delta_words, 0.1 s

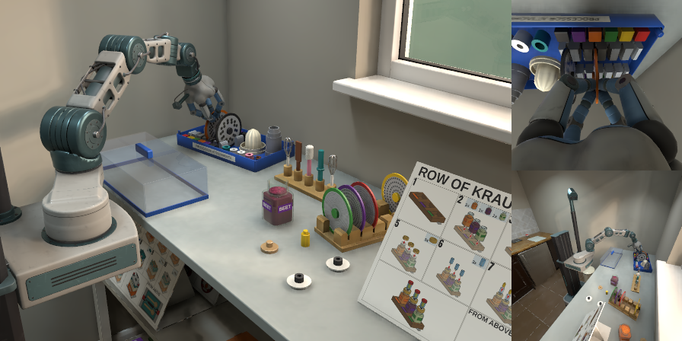R -152 588 1861, 29 86 41, -11 -40 91, 7, tips 0 -12 157, 13 0 157, 0 14 157, -13 0 157. Base. Camera 701, 0 39 92, 100 1 0

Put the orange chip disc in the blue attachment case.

R right 0 close 1t500499500i501500500m500501500r499500500 B500500500
